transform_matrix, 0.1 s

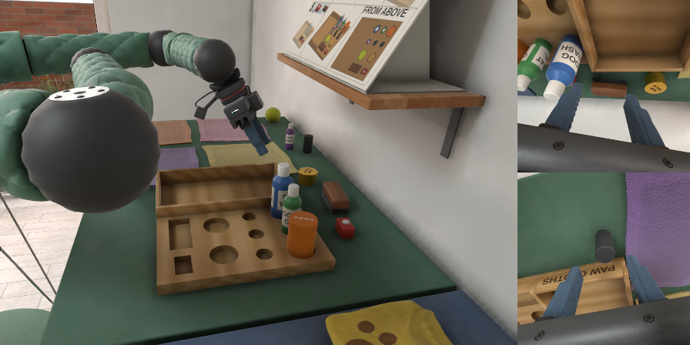R 495 -60 106, 20 0 -98, 1 100 0, 54. L 800 -164 160, 49 -19 -85, 35 94 0, 52. Base. Camera 587 -893 460, 24 86 -44, 97 -25 4
right matrix: -0.979 0.008 0.203 0.495 0.007 1.000 -0.005 -0.060 -0.203 -0.003 -0.979 0.106; gripper: 0.054
left matrix: -0.797 0.348 0.494 0.800 0.294 0.937 -0.187 -0.164 -0.528 -0.004 -0.849 0.160; gripper: 0.052
base: 0.000 0.000 0.000

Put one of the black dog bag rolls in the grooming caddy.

right matrix: -0.979 0.008 0.204 0.495 0.007 1.000 -0.005 -0.060 -0.204 -0.003 -0.979 0.106
left matrix: -0.838 0.290 0.461 0.807 0.251 0.957 -0.145 -0.115 -0.484 -0.006 -0.875 0.161
